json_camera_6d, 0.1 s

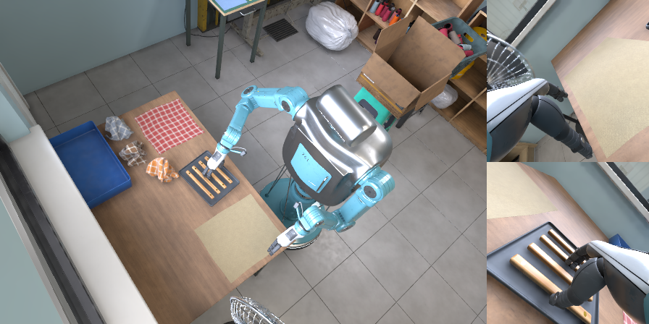R -139 45 1655, -13 48 87, -70 58 -42, 66, tips 15 6 125, 21 87 125, 4 87 125. L 159 346 1465, -14 48 87, 78 -49 39, 96, tips 15 12 123, 21 -106 124, 4 -106 125. Base. Camera 1505, 13 -48 -87
{"right": {"position": [-0.139, 0.045, 1.655], "rotation": [0.704, 0.662, -0.256, -0.698, 0.578, -0.424], "gripper": 0.066, "thumb": [0.015, 0.006, 0.125], "index": [0.021, 0.087, 0.125], "middle": [0.004, 0.087, 0.125]}, "left": {"position": [0.159, 0.346, 1.465], "rotation": [-0.614, -0.728, 0.305, 0.778, -0.491, 0.392], "gripper": 0.096, "thumb": [0.015, 0.012, 0.123], "index": [0.021, -0.106, 0.124], "middle": [0.004, -0.106, 0.125]}, "base": [0.000, 0.000, 0.000]}

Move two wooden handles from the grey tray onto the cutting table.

{"right": {"position": [-0.139, 0.045, 1.656], "rotation": [0.704, 0.662, -0.257, -0.698, 0.578, -0.423], "gripper": 0.066, "thumb": [0.015, 0.006, 0.125], "index": [0.021, 0.087, 0.126], "middle": [0.004, 0.087, 0.125]}, "left": {"position": [0.159, 0.346, 1.465], "rotation": [-0.614, -0.728, 0.305, 0.778, -0.491, 0.392], "gripper": 0.096, "thumb": [0.015, 0.012, 0.123], "index": [0.021, -0.106, 0.124], "middle": [0.004, -0.106, 0.125]}, "base": [0.000, 0.000, 0.000]}
